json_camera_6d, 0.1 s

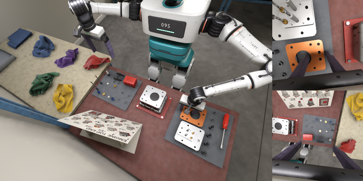R -193 -222 729, 15 46 87, -87 -36 34, 128. L 340 137 835, 15 46 88, -87 -36 34, 66. Base. Camera 866, -15 -46 -88
{"right": {"position": [-0.193, -0.222, 0.729], "rotation": [-0.471, 0.811, -0.347, -0.869, -0.360, 0.339], "gripper": 0.128}, "left": {"position": [0.340, 0.137, 0.835], "rotation": [-0.473, 0.811, -0.346, -0.869, -0.363, 0.336], "gripper": 0.066}, "base": [0.000, 0.000, 0.000]}

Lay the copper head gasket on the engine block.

{"right": {"position": [-0.193, -0.222, 0.729], "rotation": [-0.471, 0.811, -0.347, -0.869, -0.360, 0.339], "gripper": 0.128}, "left": {"position": [0.340, 0.137, 0.835], "rotation": [-0.473, 0.810, -0.347, -0.869, -0.364, 0.335], "gripper": 0.040}, "base": [0.000, 0.000, 0.000]}
